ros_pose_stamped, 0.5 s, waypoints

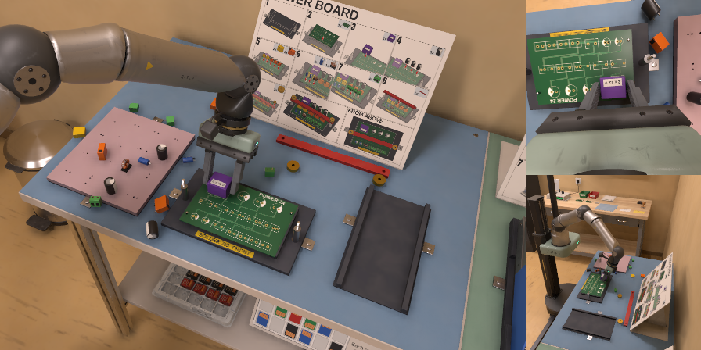R 530 -335 28, -38 -1 -93, -3 100 0, 49. Base. Camera -4 -616 760, 61 22 -76, 40 -91 6
pose: {position: {x: 0.5305, y: -0.3346, z: 0.0280}, orientation: {x: 0.012, y: -0.981, z: 0.005, w: 0.192}}
gripper: {position: 0.0494}
base: {forward: 0.0000, left: 0.0000, turn_left: 0.000}

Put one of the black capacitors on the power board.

pose: {position: {x: 0.5305, y: -0.3346, z: 0.0374}, orientation: {x: 0.012, y: -0.981, z: 0.005, w: 0.192}}
gripper: {position: 0.0497}
